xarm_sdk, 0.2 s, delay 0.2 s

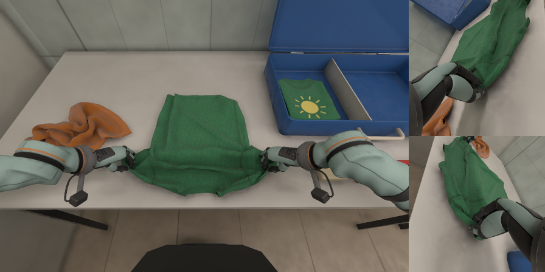R 385 -183 27, 0 0 -100, 61 79 0, 0, tips 14 36 102, 18 48 105, 4 49 104. L 389 217 28, 3 -2 -100, -74 67 -4, 0, tips 13 -36 102, 17 -49 105, 4 -49 104. Base. Head 0 44. Camera 184 0 497, 55 0 -83, 0 -100 0
right.set_servo_cartesian([385.2, -183.2, 26.8, -179.9, 0.0, 142.1])
right.set_gripper_position(0)
right.move_thumb(13.9, 36.4, 102.3)
right.move_index(18.0, 48.0, 104.8)
right.move_middle(3.6, 49.0, 104.1)
left.set_servo_cartesian([388.9, 217.2, 27.8, -178.0, 0.0, -132.0])
left.set_gripper_position(0)
left.move_thumb(13.3, -36.4, 102.5)
left.move_index(17.1, -48.9, 104.8)
left.move_middle(3.9, -48.6, 104.1)
base.move(0.0, 0.0, 0.0)
head.move(-0.1, 44.0)

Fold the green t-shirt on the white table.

right.set_servo_cartesian([385.0, -184.3, 28.5, -179.9, 0.0, 142.1])
right.set_gripper_position(148)
right.move_thumb(12.8, 23.3, 103.9)
right.move_index(17.9, 56.5, 104.8)
right.move_middle(3.6, 58.1, 105.2)
left.set_servo_cartesian([387.8, 218.8, 29.1, -178.0, 0.0, -132.1])
left.set_gripper_position(149)
left.move_thumb(12.8, -23.3, 104.0)
left.move_index(17.7, -56.9, 105.3)
left.move_middle(3.9, -57.7, 105.1)
base.move(-0.1, 0.1, 0.0)
